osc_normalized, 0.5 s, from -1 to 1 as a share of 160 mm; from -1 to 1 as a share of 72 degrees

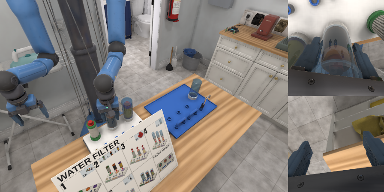R 351 -343 148, 0 0 -100, 0 100 0, 94. L 483 -19 113, 0 0 -100, -28 -96 0, 57. Base. Camera 973 -104 727, -63 35 -70, 47 88 2

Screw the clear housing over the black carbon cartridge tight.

[0.000, 0.000, 0.000, 0.000, 0.000, 0.000, -1.00, -0.001, 0.003, 0.002, 0.000, 0.000, 0.205, -0.53, 0.000, 0.000, 0.000]
